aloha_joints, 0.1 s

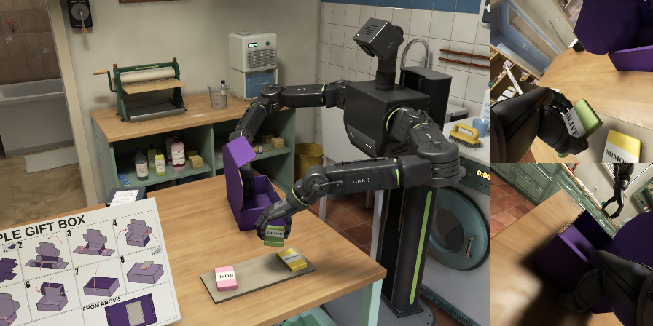R joints 85 40 -104 90 114 -42 -50, 527 -83 15, 5 2 -100, 9 100 2, 24, tips 13 21 104, 18 57 105, 4 58 105, -11 58 102, -23 59 92. L joints 104 69 -113 96 90 -39 3, 575 340 108, 8 1 -100, -91 41 -7, 47, tips 12 -8 104, 18 -67 105, 3 -67 105, -10 -67 102, -23 -62 92. Torso joints 666. Base. Camera 905 1277 765, -24 -88 -41, -96 27 -3
[1.818, 1.206, -1.970, 1.676, 1.566, -0.679, 0.053, 0.58, 0.012, -0.008, 0.104, 0.018, -0.067, 0.105, 0.003, -0.067, 0.105, -0.010, -0.067, 0.102, -0.023, -0.062, 0.092, 1.488, 0.693, -1.816, 1.573, 1.983, -0.726, -0.874, 0.30, 0.013, 0.021, 0.104, 0.018, 0.057, 0.105, 0.004, 0.058, 0.105, -0.011, 0.058, 0.102, -0.023, 0.059, 0.092, 0.666, 0.000, 0.000, 0.000]

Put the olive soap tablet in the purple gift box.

[1.862, 1.239, -1.976, 2.017, 1.055, -0.782, 0.745, 0.40, 0.012, -0.031, 0.101, 0.017, -0.056, 0.104, 0.003, -0.058, 0.103, -0.010, -0.064, 0.102, -0.023, -0.062, 0.092, 1.485, 0.690, -1.817, 1.568, 1.981, -0.723, -0.875, 0.32, 0.013, 0.021, 0.104, 0.017, 0.060, 0.106, 0.003, 0.058, 0.105, -0.011, 0.058, 0.102, -0.023, 0.059, 0.092, 0.667, 0.000, 0.000, 0.000]
